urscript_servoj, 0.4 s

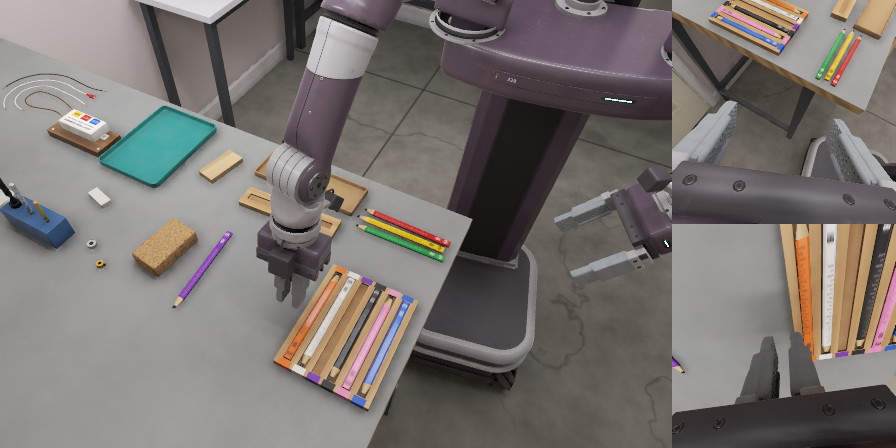R joints 20 47 33 65 7 22 -17, 543 -350 871, 21 -3 -98, 15 99 1, 16. L joints 2 18 54 101 97 46 4, 387 40 946, 20 -70 -68, -98 -20 -8, 94. Torso joints 771. Camera 899 -180 1522, -61 -17 -78, -29 96 1
servoj([0.3427, 0.8258, 0.5747, 1.1425, 0.1241, 0.3883, -0.3005]) # right
rq_move(212) # right
servoj([0.0302, 0.3087, 0.9407, 1.7601, 1.7000, 0.7988, 0.0642]) # left
rq_move(0) # left
set_torso([0.771])

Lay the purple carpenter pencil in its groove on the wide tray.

servoj([0.5423, 0.8033, 0.6426, 1.1121, 0.3395, 0.3401, -0.7150]) # right
